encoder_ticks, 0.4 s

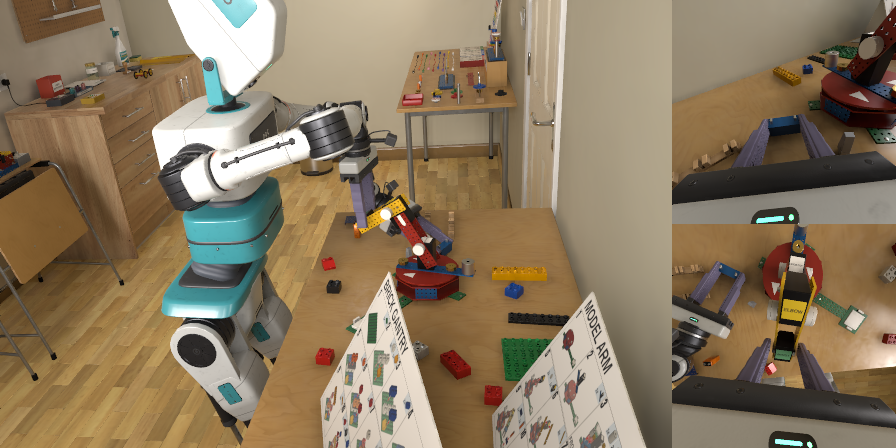R joints 107 5 -99 102 -77 81 108, 358 44 970, 5 -2 -100, -24 -97 0, 49. L joints 59 60 -105 110 142 29 111, 532 173 820, 79 -45 -42, -49 -87 0, 53. Torso joints 363. Base. Camera 588 -1322 1607, -20 88 -42, 98 17 -10
3270,2104,922,3208,1171,2965,3281,49,2724,2730,851,3299,3661,2378,3312,53,363,0,0,2048

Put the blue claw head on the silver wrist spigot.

3314,2115,964,3208,1214,3007,3276,49,2866,2771,796,3344,3806,2281,3204,48,364,0,0,2048
